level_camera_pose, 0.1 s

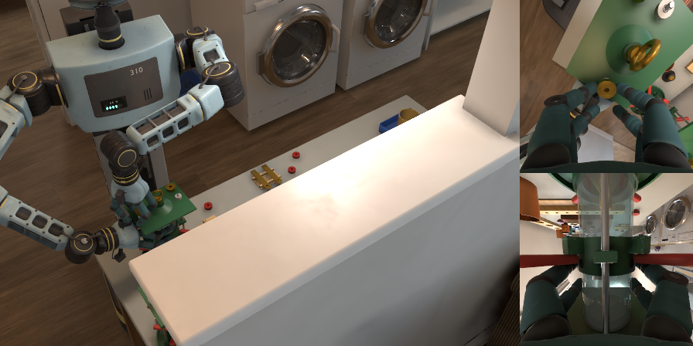R -280 1188 989, 79 27 55, -57 0 82, 70, tips 19 -42 131, 19 44 131, -19 40 131, -19 -39 131. L -326 1100 944, 0 100 0, 94 0 -33, 21, tips 19 19 131, 19 -19 132, -19 -17 131, -19 17 131. Base. Camera 1343, -1 71 70, 100 2 0
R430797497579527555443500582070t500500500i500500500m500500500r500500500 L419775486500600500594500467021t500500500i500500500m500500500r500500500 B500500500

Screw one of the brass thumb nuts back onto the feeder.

R430797497579527555443500582055t500511500i502483499m502485498r502514499 L416775488500600500556500417006t500497499i500504499
